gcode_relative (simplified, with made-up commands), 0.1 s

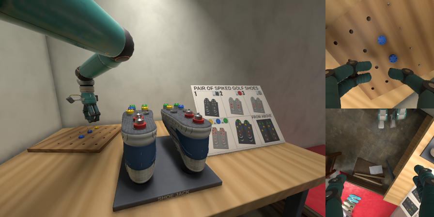R 412 -151 347, 0 0 -100, 1 100 0, 126, tips 0 -75 146, 12 74 147, -12 74 147. L 279 700 85, -1 -1 -100, -16 99 -1, 28, tips 0 23 129, 12 -21 131, -12 -22 131. Base. Head 46 11. Camera 171 67 256, 68 70 -19, 72 -70 0

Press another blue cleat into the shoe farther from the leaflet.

T2 G91 G1 X-1.6 Y9.8 Z-8.9 A0.0 B0.0 C0.4 S27.8
